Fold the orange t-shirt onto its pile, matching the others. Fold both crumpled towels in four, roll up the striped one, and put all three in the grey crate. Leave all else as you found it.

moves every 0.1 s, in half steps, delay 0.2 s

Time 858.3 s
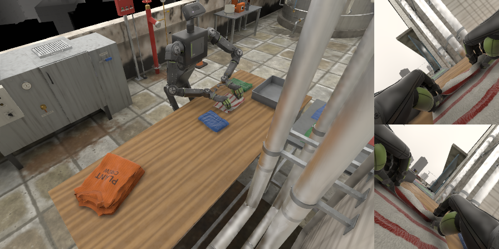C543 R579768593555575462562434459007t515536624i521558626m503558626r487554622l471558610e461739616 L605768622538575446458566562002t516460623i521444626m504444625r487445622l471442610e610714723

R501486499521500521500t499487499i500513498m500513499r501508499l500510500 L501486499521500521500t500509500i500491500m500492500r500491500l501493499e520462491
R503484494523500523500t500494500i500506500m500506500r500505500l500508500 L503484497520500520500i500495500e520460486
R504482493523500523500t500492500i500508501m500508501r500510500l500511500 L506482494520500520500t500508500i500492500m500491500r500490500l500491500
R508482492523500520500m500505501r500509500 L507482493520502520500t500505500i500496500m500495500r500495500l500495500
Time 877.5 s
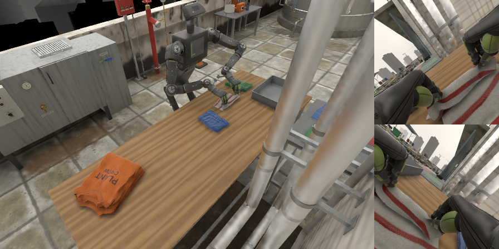C543 R571761601540589477572454448000t516538626i521554627m503551626r487547622l473548610e458733607 L598761630524589460449546572000t513456625i521452625m502445627r487453622l472451610e616704726

R483510517486500486500 L484510516487500487500
R484512516487500487500 L486510514487500487500
R486512517489500489500 L484512516489500489500e489520500
R484512516489500489500 L484512516487500490500
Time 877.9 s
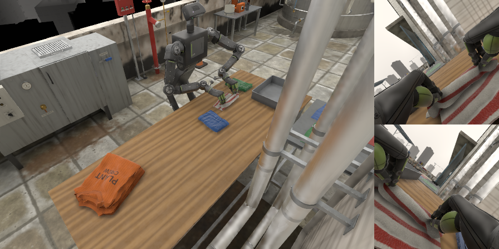C543 R568762604549581468567442454000t516539626i521554627m503551626r487547622l473548610e452737614 L595763633532581452454558567000t513456625i521452625m502445627r487453622l472451610e613710728

R484512516492500492500 L484510516490500493500
R484512516494500494500 L484510516494500494500
R489508511e490500504 L487508510
R492506508 L493506507
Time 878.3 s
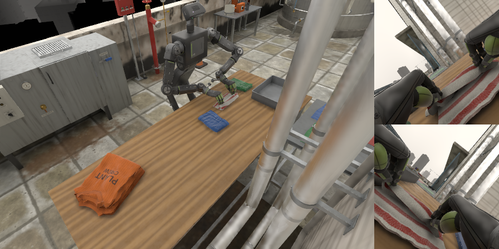C543 R566765606554576463563435458000t516539626i521554627m503551626r487547622l473548610e449739618 L592765636537576446458566563000t513456625i521452625m502445627r487453622l472451610e612713728

L496502504
hold
hold
hold
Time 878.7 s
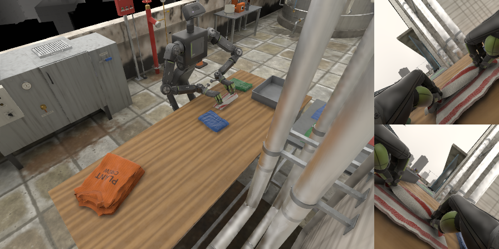C543 R564766608555574462562433459000t515539626i521554627m503551626r487547622l473548610e448739619 L590767638538574445459567562000t513456625i521452625m502445627r487453622l472451610e611715729

R496498504t503532485i498480492m501492495r500501500l499502500 L496498504t505472486i499514493m502511494r500499500l500498500
R493498507t501517492i499493497m501499497r500507501l499507500 L494496506501500501500t503488494i500503498m502504496r500493500l499494500
R493496507506500506500t500499498i500504499m501508499r500512500l499512500 L494496506508500508500t502507499i501491500m502496498r500489500l499489500
R492496506511500511500t499499499i500502499m501503500r500507500l500506500 L496494504517500517500t502507500i501494500m502500498r501493500l500493500
R493494504514500514500t499487500i500511498m500512500r500512500l501513500 L497492506520500520500t502515501i500486501m501494499r501490500l500492500e517472500
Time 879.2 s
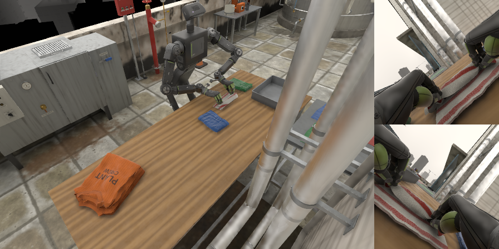C543 R563766609554575462562434458001t516539625i521556627m504554625r487551622l472553610e447739619 L590767638537576446458565563000t514456624i521449625m503443626r487449622l472448610e611714729

R496490504516500516500t500491500i500507498m500507500r500506500l500506500 L499490504518500518500t500510501i500490501r500494500l501493500
R499482501518500518500t500488500i500511499m500511500r500511500l499511500 L497486503516500516500t500510500i499486499m500490499r500492500l500493500
R501478499521500521500t500495500i500504500m500504500r500506500l500506500 L497480500513500513500t500504500i499490499r500494500l501493500
R503476497520500520500t500494500i500506501m500506500r500508500l501508499 L500476500513500510500t500505500i499488499m501492499r500493500l500492500
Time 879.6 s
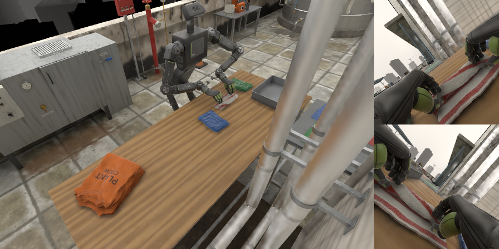C543 R562765610545584471569446451020t515529624i521564624m504564625r487563622l472565610e449736614 L589766639526587457450550571018t515469624i521437625m504436625r488438622l472437610e614709729

R503476497518500518500t500496500i500504501m500504500r500505500l501505499 L504476499514500511500t500505500i500491500m501494500r500494500
R506476494517500517500 L506478494514500514500t500504500i500493500
R510476490516500516500t500497500i500502500m500503500r500502500l500502500e535480467 L508478492516500516500t500503500m500499500r500498500l500498500
R513478487516500516500 L511480489516500516500m500501500
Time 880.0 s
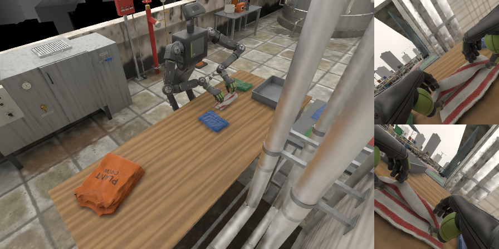C543 R562761610532593485576465445034t515523624i521571625m504571625r487572622l472574609e455733608 L589761639517593466445537575036t515476624i521425624m504425625r488430622l472428610e617703728

R514482486516500516500i500501500r500501500l500502500 L514482486516502516500t500498500i500496501m500498500r500499500l500498500e514458486
R514488486514500514500 L516488484516500516500t501491499i500502501m500501500
R514494486514500514500 L514494486516500516500t500502500m500504500r500499500
R514496486516502516500 L513496487516500516500i500505500
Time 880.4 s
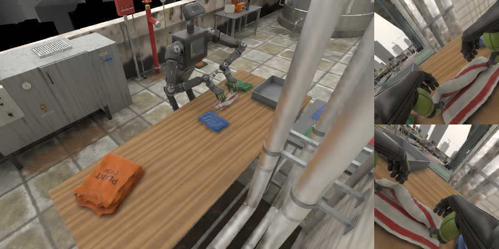C543 R565758607521598496579481442038t515520624i521573625m504574625r487573622l472576609e463729602 L592758637506597478442522579039t515476624i521421625m504423625r488428622l472426610e619695726

R514496486517502514500 L513496487516500516500i500504500m500502500r500499500l500499500
R514498486516500513500 L514498486516500516500
R516498484514500514500 L514500486516500516500i500501500r500499500
R517498483516500516500 L516500484516500516500t500501500
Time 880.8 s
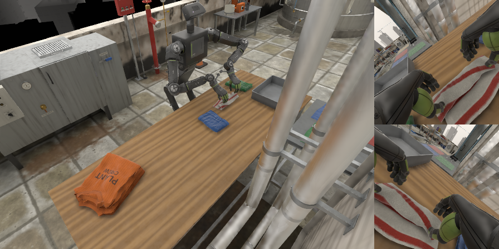C543 R568758604510599508580497440038t515520624i521573625m504574625r487574622l472576609e470726599 L594758634494599489440505580036t515478624i521427625m504427625r488427622l472425610e620691722

R517500483516500516500 L516500484516500516500i500499500m500499500r500499500l500499500
R517500483514500514500 L516502484516500516500t500501500
R516502484513500513500 L514502486516500516500
R508500492508500508500 L508500492
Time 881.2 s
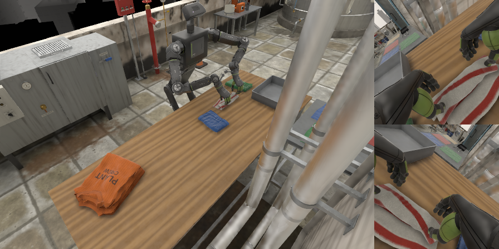C543 R571758601498598519580513441038t515520624i521573625m504574625r487574622l472576609e479723598 L598758631481598501441488580037t515479624i521427625m504427625r488426622l472425610e620687718

L501498499503500503500
Le500494494
R497498500
hold
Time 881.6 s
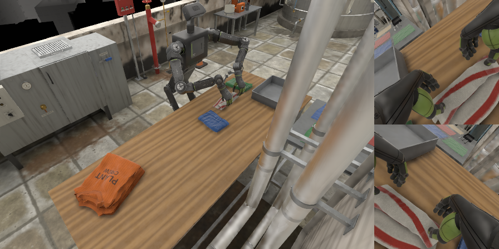C543 R573758599492597525579521442038t515520624i521573625m504574625r487574622l472576609e482722597 L599759629475597507442479579038t515480624i521427625m504426625r488426622l472424610e620686716

Rm500499500l500499500 Lt500499500
R500504500503500503500 L503506497503500503500i500501500m500501500
R501510499506500506500t500501500i500499500r500499500 L504512496506500506500i501500500m500499500r500501500l500501500
R503514497507500507500 L506514494507500507500t500495499i500502500m500501500
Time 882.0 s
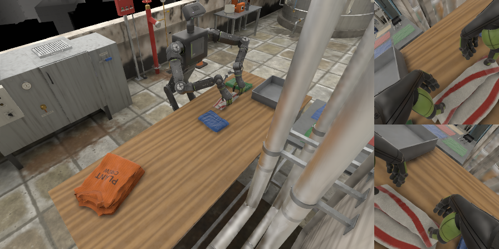C543 R573759599492597525579521442038t515520624i521573625m504573625r487574622l472576609e482722597 L599759629475597507442479579038t515479624i521427625m504426625r488426622l472424610e620686715

R501514499507500507500l500499500 L506512494507500507500t501500500i500499500m500499500r500502500l500502500
R501514499507500507500t501505500i500497500m500498500 L504514496507500507500t500495500i500502500m500501500
R501514499507500507500t501500500i500499500m500499500r500499500l500498500 L503514497506500506500t500501500m500502500
R501514499506500506500t500505499i500497499m500498499 L503514497506500506500t500496499i500503500m500501500
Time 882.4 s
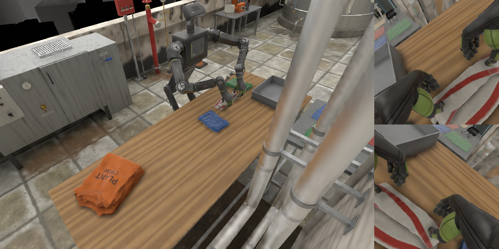C543 R573762599487595530578528444036t515521624i521572625m504573625r487573622l472575609e485722598 L600762628470595512443472577035t515477624i521427625m504426625r488428622l472426610e619687712

R500514500506500506500t499500500i500499500m500499500r500498500 L503514497507500507500t500501500i500501500m500502500r500501500l500501500
R500514500507500507500t500505500i500497500m500499500r500493500l500494500 L501516499507500507500t500497500i500501500m499500500
R500514500507500507500t500500501i500499501m500498501r500498500l500498500 L501516499507500507500t500500501i500502500m500503500r500502500l500502500
R500514500507500507500t501506499i500497499m500498500r500495500l501495500 L500516500508500506500t500495499i500504499m500501500r500502500
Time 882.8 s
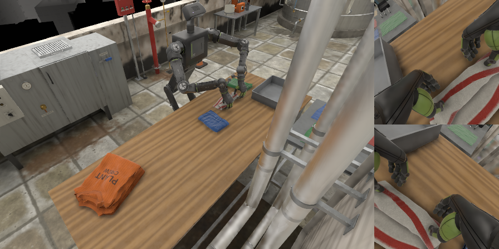C543 R574766598482592535576535445031t515525624i521569625m504571625r487571622l472573609e488722599 L601766627465592517445465576031t515475624i521430625m504428625r488429622l472427610e618689709

R500514500507500507500t500501500i500498500m500496500r500499500l501499500 L500514500508500506500t500499500i500503500m500504500r500504500l500504500
R499510501t500505499i500496499m500499499r500495500l500495500 L499508501t500497499i500501500m500501500r500505500l500505500
R497504503t500502500i500498500m500496500r500499500l500498500 L497504503500500500500t501489497i500505499m500502499
R496502504499500499500t500507498i500497499m500498499r500497500l500496500 L496500504t500501500i500499500m500500501r500504500l500504500
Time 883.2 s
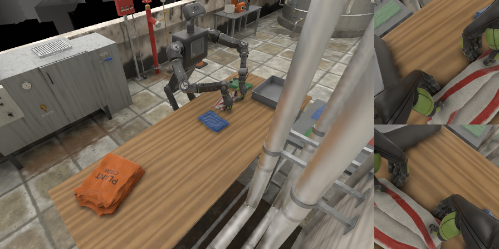C543 R574769598477589540574542448024t515528624i521566625m504567625r487566622l473568609e490722600 L602769627461589523447458574025t515472624i521433625m504431625r488432622l472430610e616691706

R493502504t500502501i500497501m500497501l500498500 L494500506t500492498i500505499m500503499
Rt500504499i500499500m500499500r500497500l500497500 Lt501483494i499510497m500506498
R496500504501500501500t501516495i499493498m500496499r500497500 L496500504501500501500t502476491i499514496m500508498
R496500504503500503500t502528489i499486495m500492497r500496500l500497500 L496498504i500511497m500506499r500502500l500502500
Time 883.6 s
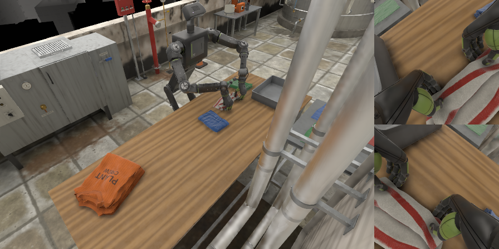C543 R573770599478589539574542448018t516531624i521563625m504565625r487563622l472564609e489722600 L601770628461589522447458574015t516465622i521437624m504434624r488437622l472435610e616691707

R496498504503500503500t503527489i499486495m500491497 L494498503503500503500t502485494i500511497m500505499r500503500l500503500
R496498504504500504500 L496496504504500504500t502484493i500512496m500505498r500504500l500504500
R496498504504500504500t501520491i500487496r500498500l500498500 L496496504504500504500t502483493i499513496m500506499l500504500
R496498504i500486495m501492497 Lt502483492r500503500
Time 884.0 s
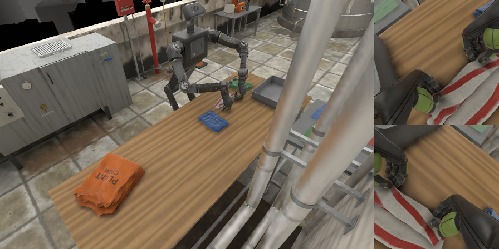C543 R573770600476588541573544449005t517541621i520560624m504562624r487559622l472561609e490722600 L600770628459588524448456573002t516457620i521440624m504439623r488439622l472437610e616692707

Rt501521490r500498500l500498500 Lt502482492i499514495m501506499l500502500
Ri499485495m501492497l500498500 Lt502481491i500515495m501506498r500503500l500502500
Li500516495
Rt501522490m500491497r500499500 Lt502480491m500507498l500502500
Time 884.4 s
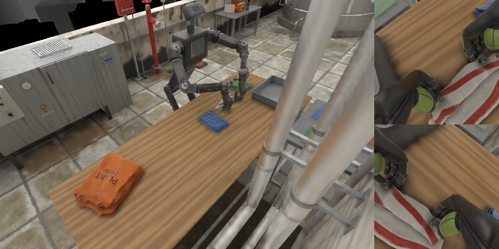C543 R572769600475587542573546449004t518541622i521559625m504561625r487557622l472559609e490722600 L600770628458587525448454572001t516457621i520440625m504441624r488443622l472441610e616692707

Ri499485494r500498500l500499500 Li499516494r500502500
Rt501523489i499484494m500491497l500498500 Lt502479490i498517494l500502500
R497496503496500496500r500498499 L497496503497500497500t502478489i498518493m500508497r500502500
R497492503492500492500m501491496e486498494 L496492504492500492500l500502500e506488508
R494490503486500489500t501524489m501491496 L496488504486500486500
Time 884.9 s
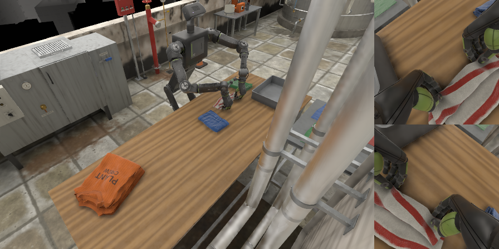C543 R572769600475587542573546449004t518541622i521559625m504560625r487555622l472557609e490722600 L600770628458587525448454572001t517457622i521440625m504442625r488445622l472443610e616692707

R494486503483502483500 L494484506483500483500r500501500
R493486507480500480500i498483493r500499500 L493486507482500482500
R493484507480500480500m500490496l500499500 L493484507480500480500
R493486507480500480500 L493486507480500480500
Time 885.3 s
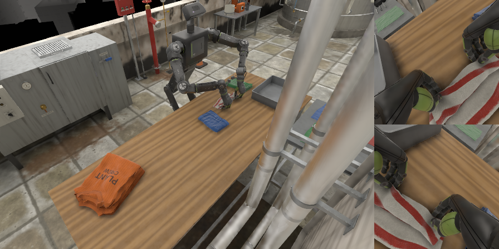C543 R572768600483592534576534445003t518542622i522559625m504560625r487554621l472556609e485723599 L600768629466593517445466576000t516457622i520440626m504442625r488447622l472445610e618689710

R493488507480500480500i500482493 L492486508482500482500i500519493
R492488508482500482500t502523489r500499500 L492488508482500482500
R492488508482500482500i500481493 L492488508480500480500t502478489
R492488508482500482500l501499500 L489488509482500482500t502477489m501508496r500501500l500501500
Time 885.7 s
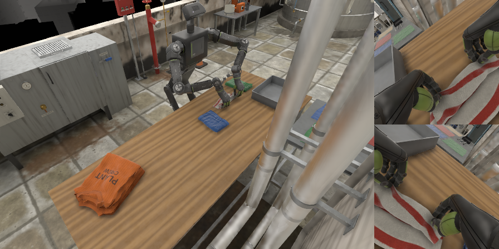C543 R571765601497598519580514441002t517542622i520560626m503560626r487553621l472555609e477725599 L599765630481598503441486580000t516457622i521440626m504442625r488447622l472445610e619689716

R490488510483500483500m501489496 L489488511483500483500e500512517
R487488513483498483500t502524488r500499500 L487486513482500484500e500512517
R484488516483498483500 L484488516483500483500i497520492
R482488518484500484500i499480492l500499500 L483488517483500483500
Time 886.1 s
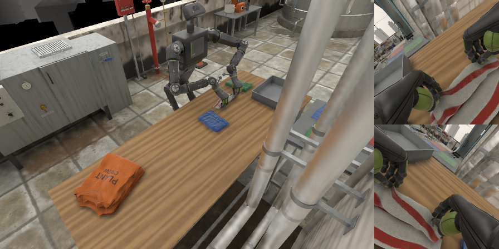C543 R570763602511599506580495440002t517543622i521560626m503560626r487553622l473554609e470728601 L597763631494599489440505580000t517456622i523440626m504442625r488448622l472446610e619693721

R482488521484500484500m502489495r501499500 L482488518484500484500
R480492520483500483500 L482490518484500484500
R480494520483500483500 L480492520484500484500
R482496518484500484500 L480496520484500484500
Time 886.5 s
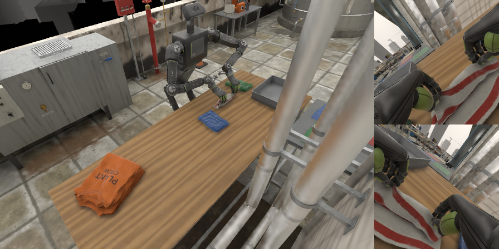C543 R566760606525597492578475443001t517543622i519560626m504559626r488552622l473553609e460731605 L594760634508597476443525578000t516456622i521440626m504442625r488448622l472446610e619698726

R483498517487500487500 L483498517486500486500
R489500511493500493500 L490500510492500492500
hold
hold
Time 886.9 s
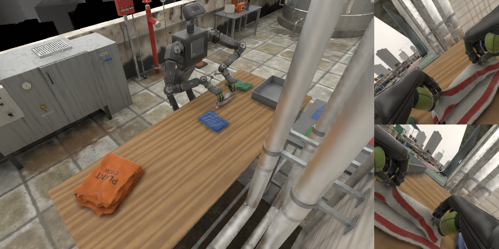C543 R563759609535592482575461446001t517544622i519560626m504559626r488552622l473553609e454734609 L591760638518592465446539575000t516455621i521439627m504442625r488448622l472446610e617703728

hold
hold
hold
R492502508494500494500e489500506 L492500508494500494500e497506500
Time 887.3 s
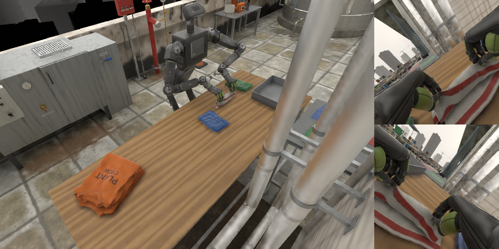C543 R563760609535592482575461446001t517544622i519560626m504559626r488552622l473553609e454734609 L591760637519592465446539575000t516455621i521439627m504442625r488448622l472446610e617703728

R484504516489500489500 L484504516489500489500e492516503
R482506518487500487500 L482506518487500487500
R482508518487500487500 L480506517487500487500
R483510517487500487500 L482508516486500489500
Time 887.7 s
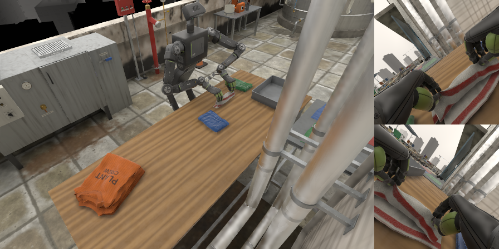C543 R561760611541588476572453449001t517544622i519560626m504560626r488552622l473553609e450735612 L589761640524588459449547572000t516455621i521439627m504442625r488448622l472446610e615706729

R483510517487500487500 L483508517487500487500
R484510518489500489500 L486510517489498489500
R484510518489500489500 L484510516489498489500
R484510516489500489500 L484510516489500489500
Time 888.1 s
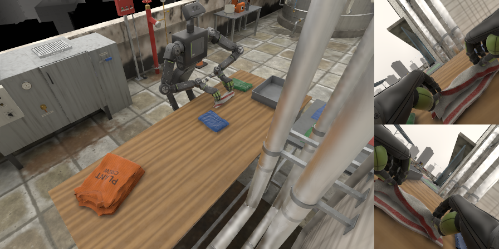C543 R558762614548582468567442454001t517544622i519561626m504560626r488552622l473553609e444737618 L585763643532581452454558567000t516455621i521439627m504442625r488448622l472446610e612712731

R484512516490500490500 L484510516490500490500
R484510516493500493500 L486510514493500493500e492514497
R487510516496498496500 L486510514496500496500
R489508511 L489508511
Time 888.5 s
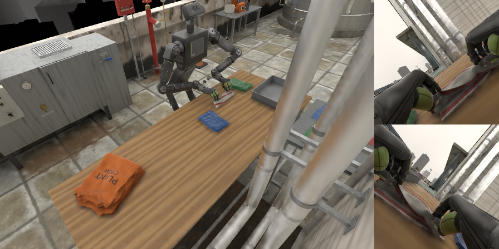C543 R555764617554576463563435458001t517544622i519561626m504560626r488551622l473553609e441738622 L583765645538576446458566563000t516455621i521439627m504442625r488448622l472446610e610716731

R490506507 L492506508
L496502504
hold
L499498501
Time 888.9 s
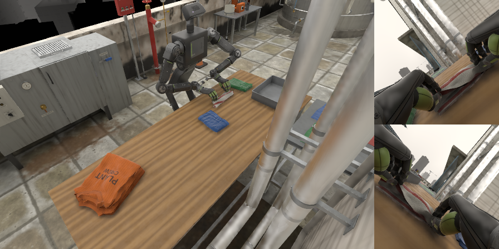C543 R553766619555575462563433459001t517544622i519561626m504560626r488551622l473553609e438738624 L581766647538574445459567562000t516455621i521439627m504442625r488448622l472446610e608718731

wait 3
R497498503t501519491i501481493m500490495r500501500l500501500 L497498503t502481491i499519492m500508497r500499500l500499500
R496498504t500507497i501489496m500495497r499505500l499505501 L496498504501500501500t500494497i500511495m500503498r500495500l500495500
R496496504508502508500t498493501i501498498m500501498r500507500l500506500 L496498504508500508500t499508502i501502498m500498500r500491500l500491500
R497494503518502518500t497487503i500502499m500503500r500510500l500508500 L497496503517500517500t499514503i501498499m500495500r500490500l500491500
R499494501523500523500t497485502i500505499m500505499r500508500l500506500 L499494501521502521500t498516503m500495500
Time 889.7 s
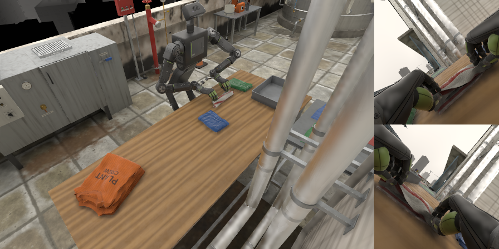C543 R553766619554576463563434458002t518543622i521560626m504559626r487554622l472556609e438738624 L580767648537576447458565563001t516456621i521439626m504441625r488445622l472443610e609718732

R499494501523500523500t498488501i500507500m500506500r500507500l500508500e520490469 L499492501521502521500t499512501i500494500m500495500r500494500l500494500e518472499
R497492503520500520500t499492500i500507500m500507500r500507500l500509500 L496492504518500518500i500495500m500495500r500494500l500494500e516474496
R497490503516500516500r500506500l500508500 L496490504514500514500t500504500i500495500m500495500r500494500l500494500
R497484503510500510500t500495500i500506500m500506500r500507500l500508500 L497484503508500508500t500505500i500494500m500494500r500494500l500494500
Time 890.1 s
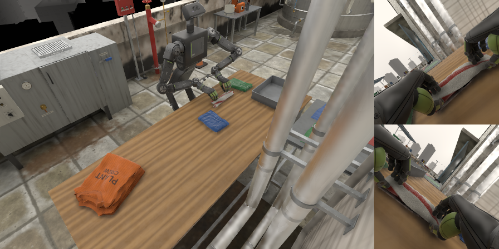C543 R552766620541588476572453449024t515527624i521566625m504565625r488565622l472565609e442736619 L579766649525588459449548572022t515472624i521435625m504435625r488435622l472434610e612712732

R497476503t500495500i500505500m500505500r500506500l500506500 L497476503504500504500t500505500i500495500m500495500r500495500l500494500
R499474501504498504500t500495500i500505500m500505500r500505500l500505500 L500474500506500506500t500505500i500496500m500496500r500496500
R503476500508498508500t500496500m500504500r500503500l500503500 L501476499508502508500i500497500m500497500r500497500l500497499
R510476496511496511500i500502500r500502500l500502500 L504478493511504511500
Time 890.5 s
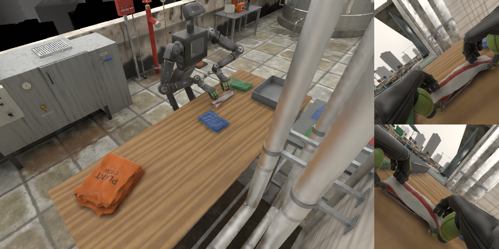C543 R551762621535592482575461446036t515521624i521573625m504573625r488573622l472575609e444735616 L579763649519592464446540574034t514478624i521429625m504428625r488428622l472426610e614709732

R517476494514496514500t500498500i500502500m500502500r500502500l500502500 L507478487514506514500t501502500i500498500m500498500r500498500l500498500
R518480493516496516500 L510480484516506516500
R520484491516496516500 L511484483516506516500t500502500i500498500l500499500e518456487
R520486491517496514500r500501500 L511488483516504516500m500499500e514460483
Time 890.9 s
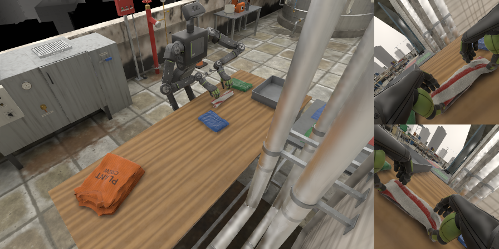C543 R554758620526596492580474445043t515518624i521576625m504576625r488576622l472578609e452734610 L580758647509596473446527579040t515480624i521426625m504426625r488425622l472423609e617702731

R518492493517496514500 L510492484516504516500r500499500l500499500
R518496490517496514500 L510496484514504517500
R520496489517496514500 L513498484516504518500t500501500m500499500
R520496489516496513500 L513500484517504517500
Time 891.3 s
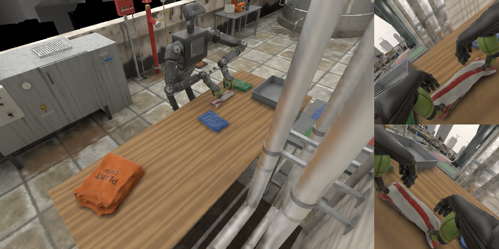C543 R557757619515599505584490446044t515518624i521576625m504576625r487577622l472579609e460732606 L582757644496599484446511583042t515482624i521424625m504424625r488424622l472422609e620695729

R518498487514498514500 L513498482516504516500l500499500
R520500486516498516500e540484483 L513500482514502517500
R520500486517498514500 L514500483514502517500i500499500r500499500
R521500484517498514500 L514500483516504516500
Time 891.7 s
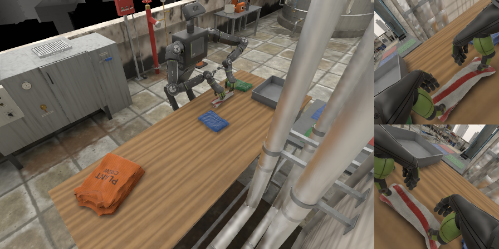C543 R561757617505599516585504448044t515518624i521576625m504576625r487577622l472579609e466730603 L584757641484599495448496585043t515482624i521424625m504424625r487424622l472421609e621691726

R518500484516496513500 L514502483514504514500
R510500490508498508500 L508500489508502508500
R501498499503500503500
hold
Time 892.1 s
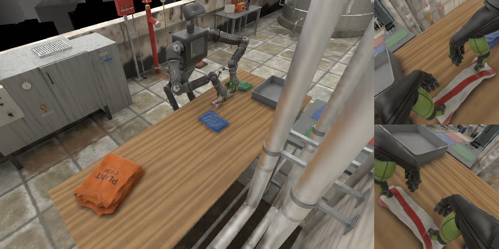C543 R566757613493595529585521452044t515518624i521576625m504576625r487577622l472579609e475727601 L588758637471596507451479585044t515483624i521423625m504424625r487423622l472421609e621687722

hold
R500506500501500501500t501501500r500499500 L501506499503500503500t500499500r500501500l500501500
R501514499504500504500l500499500 L504514496504500507500
R503516497507500507500t501505500i500498500m500499500 L506516494506500506500t501495500i500502500m500502500l500501500
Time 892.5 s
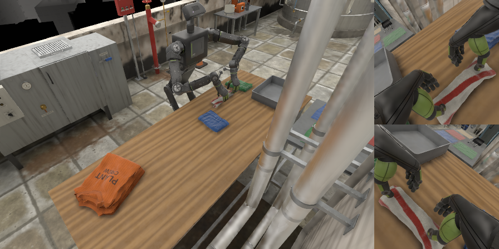C543 R566757613492595530585522452044t515518624i521576625m504576625r487577622l472579609e475727601 L588757637471595507451479585044t515483624i521423625m504424625r487423622l472421609e621687721

R501516499507500507500t500500501i499500500m501500500r500498500l500499500 L504516496506500506500t500499500r500502500l500502500
R500516500506500506500t500505500i500497500m500498500 L503516497507500507500t500495500i500503500e497500486
R500516500506500506500t499500500i500501500m500500501r500498500l500498500 L501516499507500507500t500501500i500499500e497500486
R500516500506500506500t500505499i500498500m500499500 L501516496506500506500t500496500i500502500m500501500
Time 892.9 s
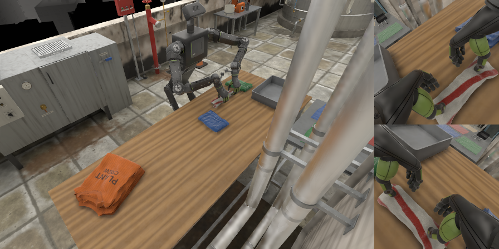C543 R566761613488593534584528453041t515520624i521575625m504576625r488576622l472578609e477727601 L589761635467594511453473584040t515480624i521425625m504425625r487424622l472422609e620688720

R500516500506500506500t500500499i499500500r500499500 L501516496506500506500t500501500i499500500r500501500l500501500
R500516500507500507500t500499500i500498500m500497499r500499500 L501516499506500506500t500496500i500503500m500501500
R500516500507500507500i501500500m500499500r500496500l500497500 L500516500507500507500t499500500i500503500m500503500r500503500l500503500
R500516500507500507500t500506500i500497500m500499500r500495500l500495500 L500516500507500507500t500494499m500502500r500506500l500506500
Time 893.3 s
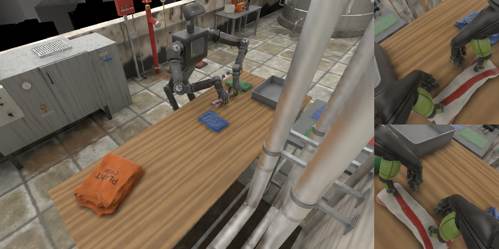C543 R566765613483591539582535455037t515523624i521574625m504575625r488574622l472576609e480727602 L589765635461591517454465582037t515478624i521426625m504426625r488426622l472424609e619689716

R499516499506500506500t500504500i500496500m500496500 L500514500506500506500t500499500i500503500m500504500r500504500l500504500
R497510500t500502500i500496500m500495500 L499510501t501493499i500504500m500502500r500505500l500505500
R497504503t500503500i500499500m500499500r500498500l501497500 L497506503t500498500m500504500r500502500l500503500
R496502504t500513497i500494499m500498499r500497500 L496502504t500496500m500502500r500504500l500504500
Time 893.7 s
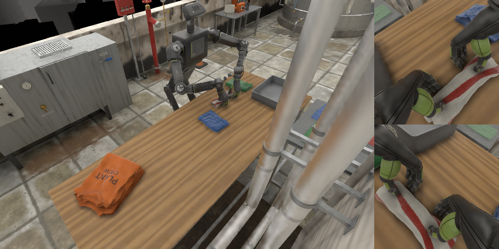C543 R567769612479588543580541457031t516525624i521571625m504571625r488569622l472571609e481728603 L590769635457588521456459580029t515475624i521430625m504430625r488431622l472429609e618691714

R496502504t499504500i500496500m500495500r500496500l500496500 L496500504t501488497i500506499m500504499r500504500l500504500
R496502504i500496500m500496500 L496500504t500499500i500502500m500501500r500504500l500504500
R496500504501500501500t499501501i500497501m500496501r500497500l500496500 L496502504501500501500t500489497i500507498m500504499r500503500l500503500
R496500504504500504500t499500500i499500500m499500500r500496500l500496500 L496500504504500504500t501480493i499512497m500507498r500503500l500502500
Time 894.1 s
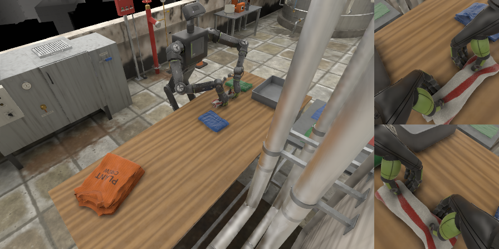C543 R566769613479588543580541457022t516530623i521566625m504568625r488566622l473568609e481728603 L589769635457588521456460580021t516469623i521434625m504433625r488435622l472433609e618692715

R496500504506500506500t501512497i500494498m500496499r500496500l500496500 L496498504507500507500t502475490i499514495m500508497l500502500
R496500504508500508500t502524491i500487495m500493497r500496500l500497500 L497498503507500507500i499512496m501508498r500502500l500502500
R496500504508500508500t503529488i500485495m501491497 L496500504510500507500t501482492i500512496m501507498r500503500l500503500
R496498504507500507500t502522490l500499500 L496500504508500506500t501482492i500513496
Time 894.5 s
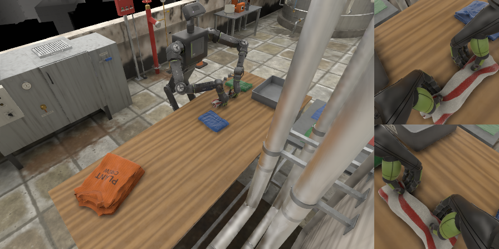C543 R566769614476585546579545458014t516534623i521562624m504564625r488561622l472563609e482727603 L588769636454585524458455579005t518459621i520440624m504438624r488439622l472437609e618692714

R494498503i499489496r500499500l500498500 L496498504504500504500t501481491m500506498r500503499l500502500
R496498501501500501500i499488496m500495498r500498500 Li499514495m500506498r500503499l500502500
Rt502520491m500494498l500498500 Lt501480491i499515495m500507498l500502500
Ri499487496r500498500 Lr500502500
